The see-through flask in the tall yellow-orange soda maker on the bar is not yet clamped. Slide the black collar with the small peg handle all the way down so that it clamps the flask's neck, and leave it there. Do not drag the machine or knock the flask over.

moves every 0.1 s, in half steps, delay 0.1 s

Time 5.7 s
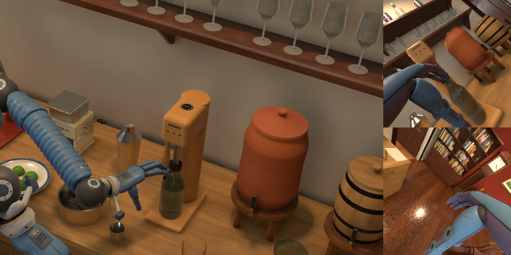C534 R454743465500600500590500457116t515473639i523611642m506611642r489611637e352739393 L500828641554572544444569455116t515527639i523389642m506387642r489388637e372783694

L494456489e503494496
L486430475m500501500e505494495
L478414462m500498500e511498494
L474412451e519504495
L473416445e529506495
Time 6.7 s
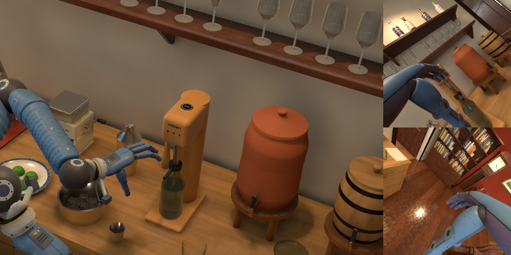C534 R454743465500600500590500457116t515473639i523611642m506611642r489611637e352739393 L492798623553573543444569454116t515527639i523389642m506389643r489388637e380781691

hold
hold
hold
hold
R496498497
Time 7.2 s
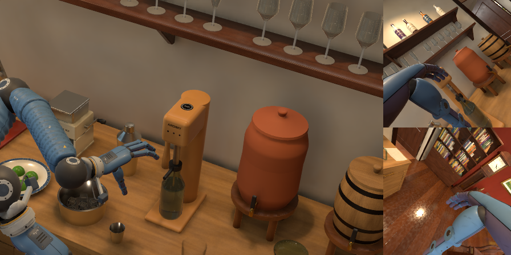C534 R454743465500600500590500457116t515473639i523611642m506611642r489611637e352739393 L490794618553573543444569454116t515527639i523389642m506389642r489388637e381779689

hold
hold
hold
hold
hold
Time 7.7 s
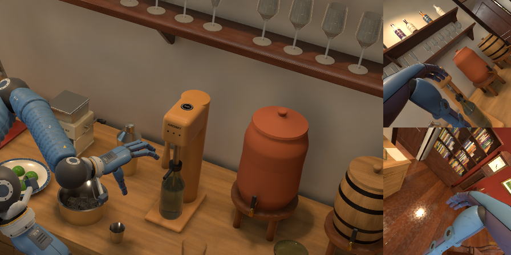C534 R454743465500600500590500457116t515473639i523611642m506611642r489611637e352739393 L490794618553573543444569454116t515527639i523389642m506389642r489388637e381779689

hold
hold
hold
hold
hold
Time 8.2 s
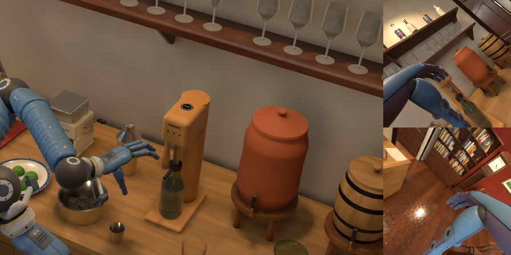C534 R454743465500600500590500457116t515473639i523611642m506611642r489611637e352739393 L490794618553573543444569454116t515527639i523389642m506389643r489388637e381779689

done
